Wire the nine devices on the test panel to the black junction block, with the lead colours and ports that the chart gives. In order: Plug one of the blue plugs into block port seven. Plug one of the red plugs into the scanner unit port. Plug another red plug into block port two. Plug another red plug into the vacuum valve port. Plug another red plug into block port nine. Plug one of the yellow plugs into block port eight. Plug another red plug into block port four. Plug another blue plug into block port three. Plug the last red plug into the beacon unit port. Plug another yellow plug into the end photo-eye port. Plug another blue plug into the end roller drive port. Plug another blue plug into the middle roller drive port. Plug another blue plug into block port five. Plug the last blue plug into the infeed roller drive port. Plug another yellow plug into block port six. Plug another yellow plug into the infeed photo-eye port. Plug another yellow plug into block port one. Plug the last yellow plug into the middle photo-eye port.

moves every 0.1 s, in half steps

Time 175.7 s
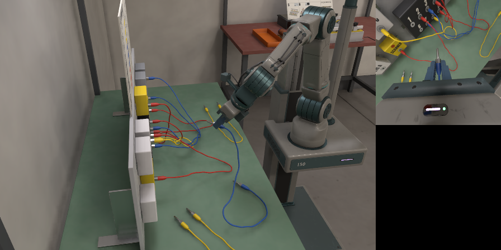C531 R521644491453582534560501580013e608573529

R444462604503468500500
R438472602500470500500
R435478601500470500500
R429488600500470500500
R427496600500468500500
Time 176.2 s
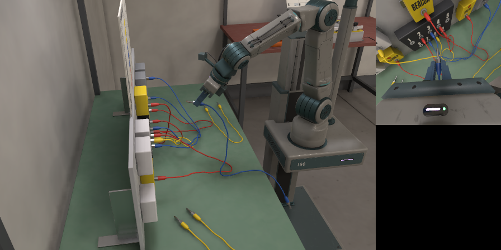C531 R504639519446582520535501594013e615570542

R424504597500468500500
R422512593500470500500
R420526590501470502500
R418540584501470502500e435514512
R423558575500470500500
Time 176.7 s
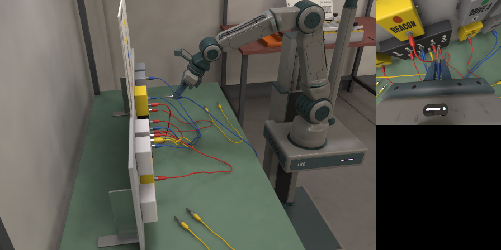C531 R483645543443582504508501600013e604572544

R429574566500472500500
R441592545500474500500
R454602528500476500500
R471592514500482500500
R484568504501488502500
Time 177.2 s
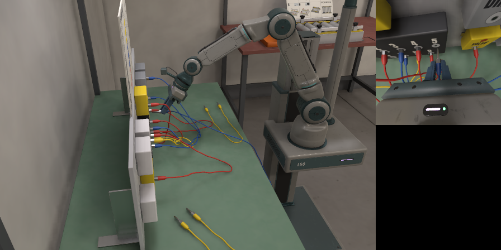C531 R471669553443582492488501599013e584579552

R495536496
hold
hold
hold
R500500500
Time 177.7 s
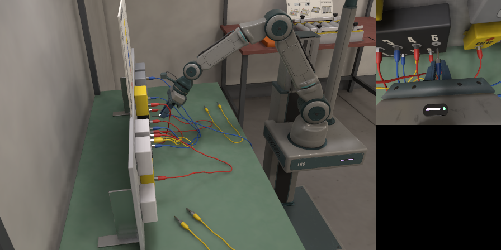C531 R470672553443582492487501599013e582580553

hold
hold
hold
hold
hold
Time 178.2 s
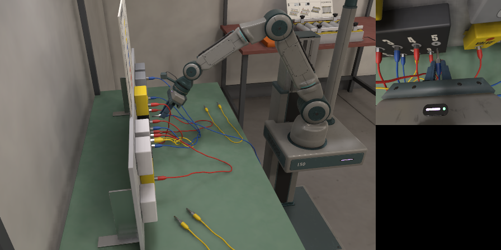C531 R470672553443582492487501599013e582580554

R500498500
R502494499500500497500
R500488497
R495490496
R489496498
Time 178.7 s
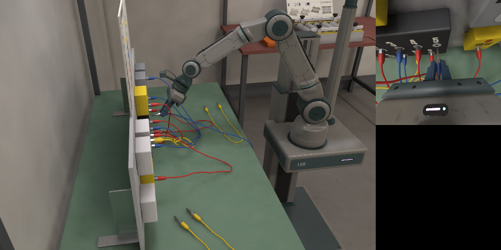C531 R470670552444583492487500599013e582580553

R483502497
R478500496
R475500496
R472500495
R470500497
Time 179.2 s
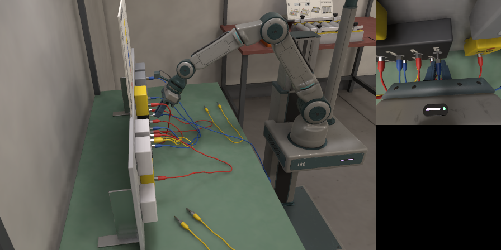C531 R464670551445583492487500599013e577583552

R468500496
R468500496
R465500496
hold
hold
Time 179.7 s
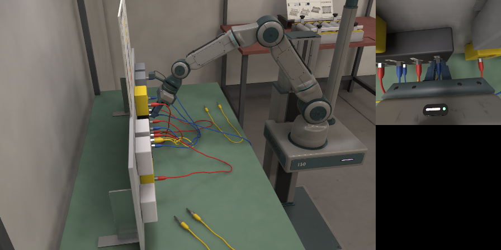C531 R461670551446584492486501599013e573586551

hold
R492500499
R500502500
R503502500
hold
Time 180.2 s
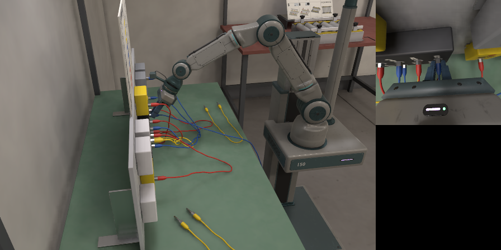C531 R461670551444583492487500599013e574585552

hold
hold
hold
hold
hold
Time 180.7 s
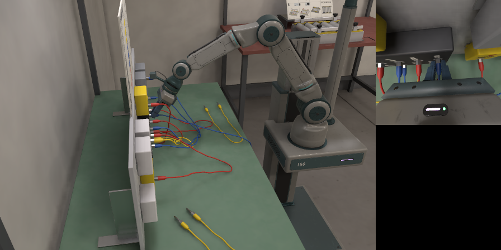C531 R461670551444582492487500599013e574585552

hold
R503500500502500499518
hold
hold
hold
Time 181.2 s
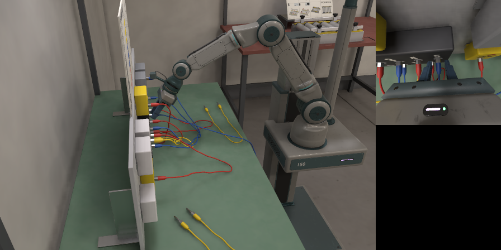C531 R461670551444583493486500599031e574585551

R508490501500496500500
R528470502500484500500
R553446501500470500500
R576426499500454500500
R589420487500440500500
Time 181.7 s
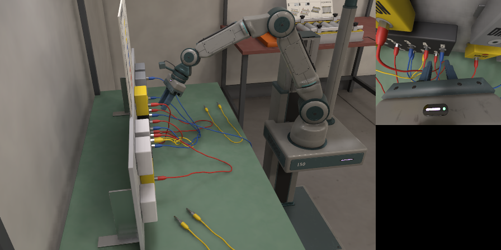C531 R473658551448583479462500592031e585579558

R592422473500430500500
R588436454500424497500
R582454439500422497500
R575472426499422498500
R572486416499422498500
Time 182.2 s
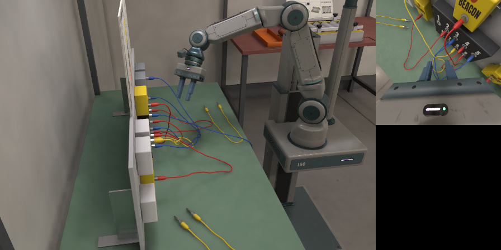C531 R495645536473583451412499548031e597574561

R569500408499422498500
R568512399498420497500
R566520393498422497500
R562528391499424498500e452520498
R559536391500426500500
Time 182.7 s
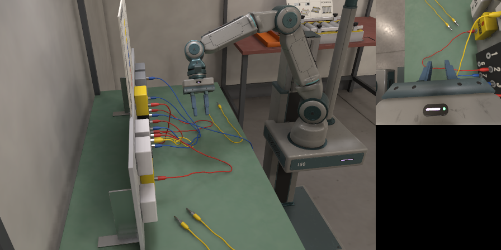C531 R511649508512582445402500479031e589577560

R556542393499428498500
R553546393499430498500
R548550399499432498500
R541552414500440500500
R530546436500454500500
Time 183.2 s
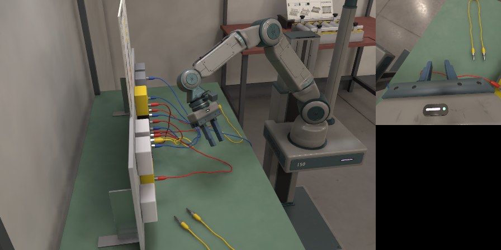C531 R523662482542582461431501428031e571587552

R521532460500470500500
R508514484500486500500
R502504496
hold
hold
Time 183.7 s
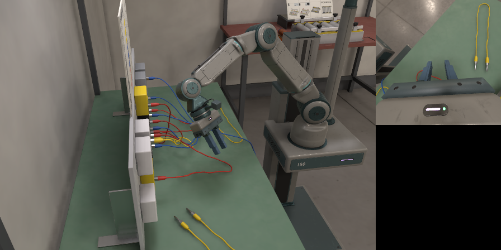C531 R525665479546582465438501421031e567590548

hold
hold
hold
hold
hold
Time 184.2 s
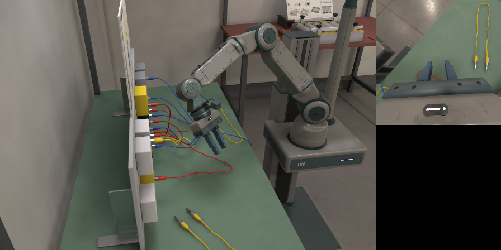C531 R525665479545582465438501421031e567590548

hold
hold
hold
hold
hold
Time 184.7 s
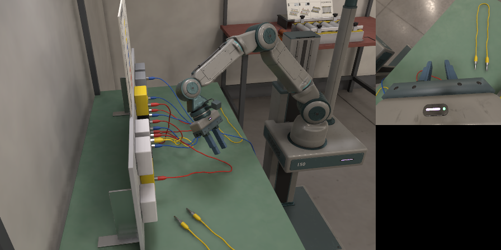C531 R525665479545582465438501421031e567590548

hold
hold
hold
hold
hold
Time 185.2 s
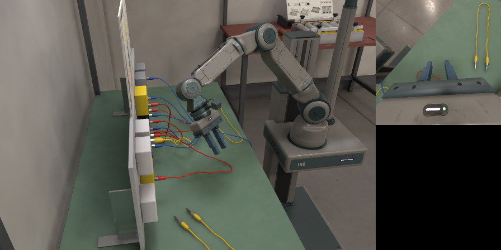C531 R525665479545582465438501421031e567590548

hold
hold
hold
hold
hold
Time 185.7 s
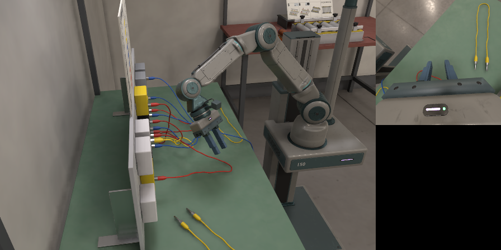C531 R525665479545582465438501421031e567590548

hold
hold
hold
hold
hold
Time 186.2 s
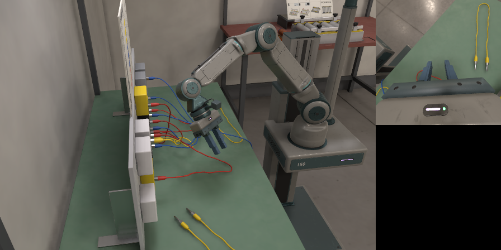C531 R525665479545582465438501421031e567590548

hold
hold
hold
hold
hold
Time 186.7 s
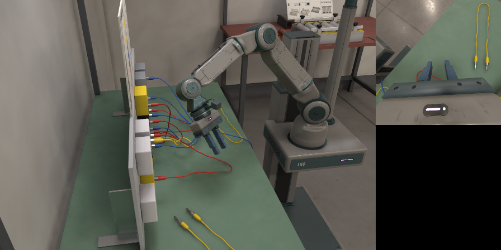C531 R525665479545582465438501421031e567590548

hold
hold
hold
hold
hold
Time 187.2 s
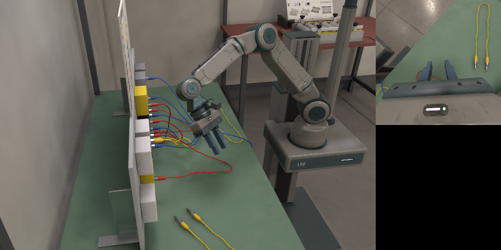C531 R525665479545582465438501421031e567590548

hold
hold
hold
hold
hold
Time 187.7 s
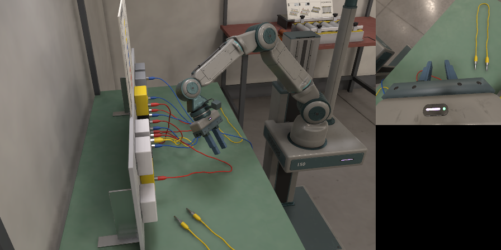C531 R525665479545582465438501421031e567590548

hold
hold
hold
hold
hold
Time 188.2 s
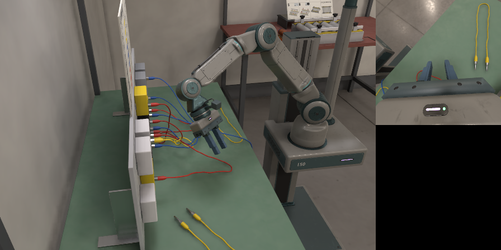C531 R525665479545582465438501421031e567590548

R504500505498498501500
R518500524498494501500
R535502551500490503500
R556502581502482506500
R568504601504476505500
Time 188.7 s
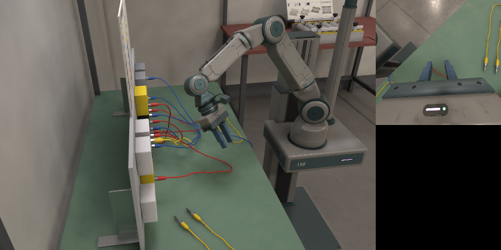C531 R534666491546583470446499416031e574585553

R569508613502472503500
R563516618504470502500
R555526621503468500500e548478529
R549534620502470499500e534486530
R541544621500470497500
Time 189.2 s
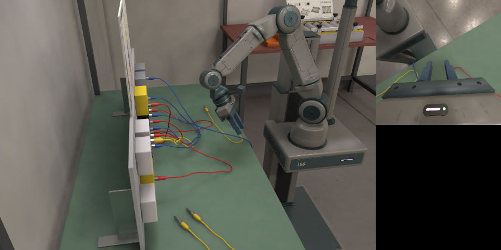C531 R550672522551584483470499405031e589577560

R534552619499470496500
R527560616501472494500
R521566608501474494500
R516562580499478496500
R511552549500486497500
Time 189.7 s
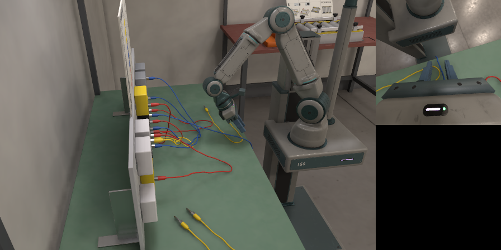C531 R556687546557582494491499400031e586580569

R505530524502492499500
hold
hold
hold
hold
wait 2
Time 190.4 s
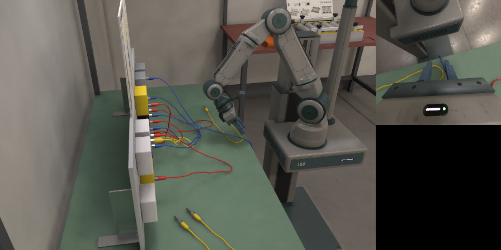C531 R557690549557582496494499400031e584581570

R520512493500490500484
R538526485502480499500
R543540481500478500500
R537548483500482500500e478512501
R526544488500488500500
